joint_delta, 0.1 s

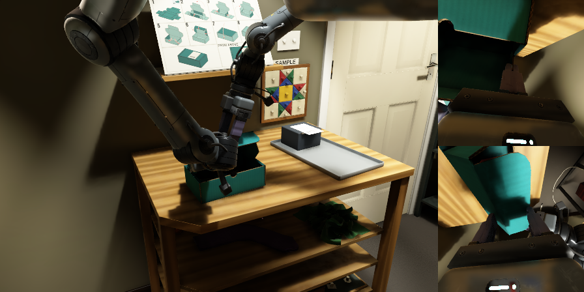R joints 86 8 -125 72 -35 14 70, 525 21 983, -1 34 -94, -100 -2 0, 65. L joints 64 18 -141 85 32 -69 111, 529 115 918, 88 2 -47, -4 100 -3, 2. Torso joints 774. Base. Camera -293 367 1308, 87 -34 -37, -37 -93 -3

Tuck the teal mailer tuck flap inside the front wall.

R500501500501501498501500 L497510514506484507498540 B500500500
